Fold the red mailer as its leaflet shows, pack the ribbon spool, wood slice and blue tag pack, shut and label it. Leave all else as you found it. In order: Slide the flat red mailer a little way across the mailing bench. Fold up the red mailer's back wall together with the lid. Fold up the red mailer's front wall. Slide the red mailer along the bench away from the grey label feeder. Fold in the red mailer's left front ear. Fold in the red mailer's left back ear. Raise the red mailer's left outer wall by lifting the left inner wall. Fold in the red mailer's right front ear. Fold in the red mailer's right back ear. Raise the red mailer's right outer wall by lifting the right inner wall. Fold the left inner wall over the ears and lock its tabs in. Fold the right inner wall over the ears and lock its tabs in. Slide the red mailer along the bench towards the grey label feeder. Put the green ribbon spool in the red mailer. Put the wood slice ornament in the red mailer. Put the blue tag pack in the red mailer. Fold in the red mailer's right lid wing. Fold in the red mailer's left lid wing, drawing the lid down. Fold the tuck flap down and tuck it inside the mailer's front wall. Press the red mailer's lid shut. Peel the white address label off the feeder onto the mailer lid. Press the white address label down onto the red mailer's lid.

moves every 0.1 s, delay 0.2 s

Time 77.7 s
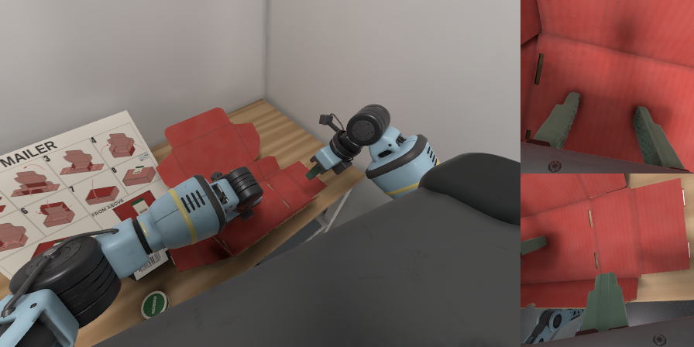C551 R535624347462592508572524565000e602606289 L482652331485597520580500560060e434585269 E475552

R520522484488494513500
R519521484488494513500
R519522484488494513500
R518521485488495512500
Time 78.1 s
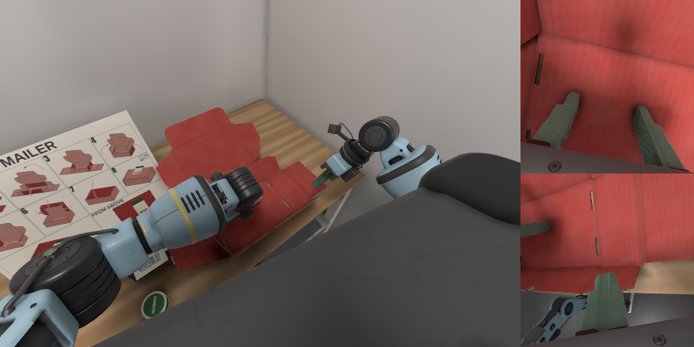C551 R540630342450587495565541565000e606607282 L481652331485597520580500560060e434585269 E475552

R512519489490496509500
R504518493493497507500
R492517498495497506500
R484516504496498505500
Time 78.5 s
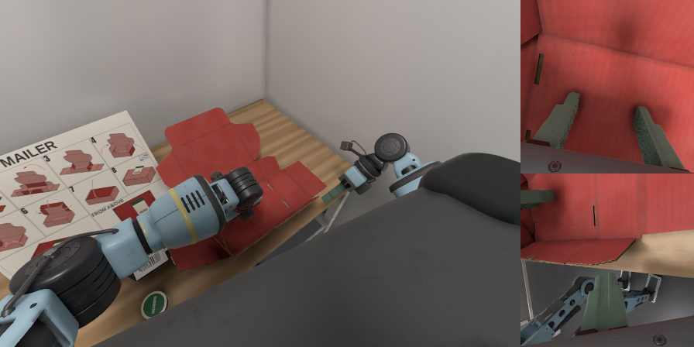C551 R547639335437574477551562560000e608608276 L481652331485597520580500560060e434585269 E475552

R484507516
R487497525
R485491526
R480491522
